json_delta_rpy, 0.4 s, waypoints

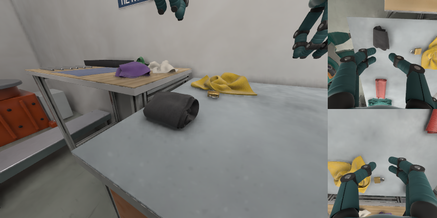R 584 -162 305, 0 1 -100, -100 -2 0, 28, tips 0 -23 146, 12 22 146, -12 22 147. L 404 111 371, 1 0 -100, 99 -12 1, 28, tips 0 23 145, 12 -22 147, -12 -22 147. Base. Head 23 26. Camera 180 35 293, 83 35 -44, 39 -92 0

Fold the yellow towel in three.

{"right": {"position": {"x": 0.0, "y": 0.4, "z": 0.0}, "thumb": {"thumb_x": 0.0, "thumb_y": 0.2, "thumb_z": 0.0}, "index": {"index_x": 0.0, "index_y": -0.2, "index_z": -0.1}, "middle": {"middle_x": 0.0, "middle_y": 0.1, "middle_z": -0.1}}, "left": {"position": {"x": 0.0, "y": 0.4, "z": 0.0}, "thumb": {"thumb_x": 0.0, "thumb_y": 0.1, "thumb_z": 0.0}, "index": {"index_x": 0.0, "index_y": -0.1, "index_z": 0.0}, "middle": {"middle_x": 0.0, "middle_y": -0.1, "middle_z": 0.0}}, "base": {"forward": 3.5, "left": 16.3, "turn_left": 0.5}}
